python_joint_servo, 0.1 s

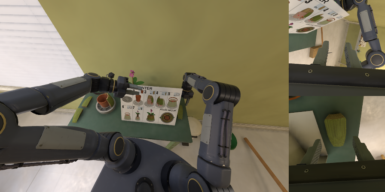R joints -17 65 -13 59 -9 81 2, 542 -106 81, -33 -9 -94, 24 -97 0, 63. L joints 15 -14 -9 129 52 62 -24, 348 177 338, 46 -78 -43, 22 -38 90, 32. Torso joints 530. Base. Camera 42 27 736, 57 21 -80, 35 -94 0
right.servo_j([-0.302, 1.142, -0.223, 1.029, -0.150, 1.406, 0.037])
right.gripper.move(0.063)
left.servo_j([0.259, -0.237, -0.149, 2.248, 0.900, 1.078, -0.413])
left.gripper.move(0.032)
torso.move(0.530)
base.move(0.000, 0.000, 0.000)

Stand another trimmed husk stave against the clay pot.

right.servo_j([-0.300, 1.143, -0.222, 1.035, -0.150, 1.398, 0.036])
